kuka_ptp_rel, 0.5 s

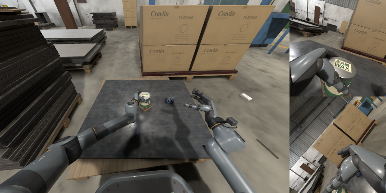R joints -33 32 0 136 -19 -6 137, 481 -274 437, 70 72 3, 72 -70 5, 96, tips 17 -13 122, 29 106 124, 6 107 125, -18 107 121. L joints 44 23 -64 69 -22 -33 145, 724 -48 230, 44 -68 -58, -88 -46 -13, 92, tips 17 10 123, 29 -100 123, 6 -96 125, -17 -92 121. Torso joints 15. Camera 144 -7 778, 73 -6 -68, -8 -100 0

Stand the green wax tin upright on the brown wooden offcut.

L: PTP_REL {A1 -3.90, A2 12.10, A3 0.55, A4 16.83, A5 4.14, A6 -4.00, A7 -2.68}
L: GRIP(96.0)
L: SET_thumb({thumb_x -0.1, thumb_y 11.9, thumb_z -6.0})
L: SET_index({index_x 1.3, index_y -14.7, index_z -5.0})
L: SET_middle({middle_x 0.0, middle_y -18.9, middle_z -3.9})
L: SET_ring({ring_x -2.4, ring_y -22.8, ring_z -3.9})
